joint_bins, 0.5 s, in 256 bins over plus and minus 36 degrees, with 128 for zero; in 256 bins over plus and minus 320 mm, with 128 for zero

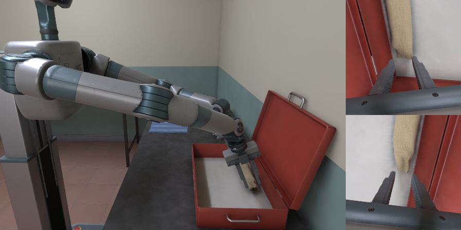R joints 82 11 -114 51 -97 47 -42, 857 -120 68, 39 3 -92, 92 0 39, 40. L joints 66 13 -72 51 -129 65 -51, 854 123 68, 39 -3 -92, -92 0 -39, 43. Torso joints 786. Base. Camera 582 -949 625, -5 95 -31, 100 5 -1

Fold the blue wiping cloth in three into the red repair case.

151 147 131 178 141 160 144 80 134 146 138 177 146 179 144 86 128 128 128 128
